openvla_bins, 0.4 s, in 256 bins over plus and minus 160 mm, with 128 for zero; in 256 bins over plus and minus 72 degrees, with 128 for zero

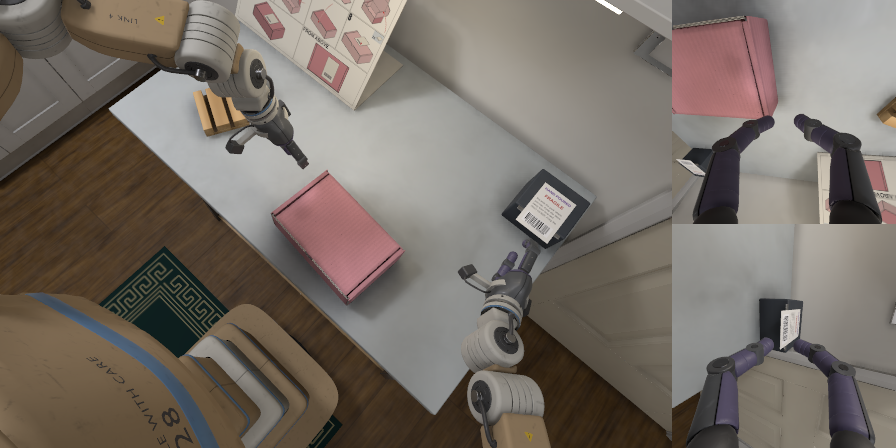R 342 52 753, 48 -56 67, 32 -60 -73, 23, tips 0 -20 146, 0 19 147. L -82 -135 792, 26 34 90, -62 -65 43, 22, tips 0 20 146, 0 -19 146. Base. Camera 1670, 4 -34 -94

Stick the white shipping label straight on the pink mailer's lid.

128 127 129 128 128 128 45 128 128 128 128 128 128 129 127 129 128 128 128 44 128 128 128 128 128 128 141 128 128
